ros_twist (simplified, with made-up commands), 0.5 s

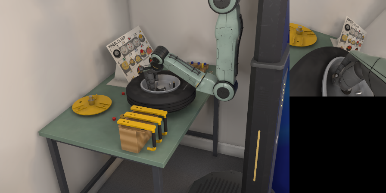R 481 -52 847, 0 0 -100, 73 -68 0, 5, tips 20 40 149, 21 74 151, 8 54 84, -14 51 74. Base. Camera -289 1327 1647, 45 -76 -47, -88 -47 -8

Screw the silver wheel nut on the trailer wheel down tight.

twist: {linear: {x: 0.000, y: 0.000, z: 0.000}, angular: {x: 0.00, y: 0.00, z: 0.00}}
gripper: {position: 0.004}
thumb: {thumb_x: -0.033, thumb_y: 0.002, thumb_z: 0.000}
index: {index_x: 0.027, index_y: -0.003, index_z: -0.001}
middle: {middle_x: 0.000, middle_y: 0.000, middle_z: 0.000}
ring: {ring_x: 0.000, ring_y: 0.000, ring_z: 0.000}
cmd_vel: {linear: {x: 0.000, y: 0.000}, angular: {z: 0.000}}
